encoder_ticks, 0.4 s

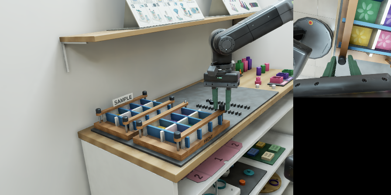R joints -59 15 101 0 64 112, 303 284 89, 0 0 -100, 80 61 0, 30. Torso joints 327. Base. Camera -386 845 414, 88 -36 -30, -40 -91 -9
1372,2221,3193,2048,2777,3324,30,327,0,0,2048

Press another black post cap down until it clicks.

1373,2210,3181,2048,2800,3323,30,327,0,0,2048
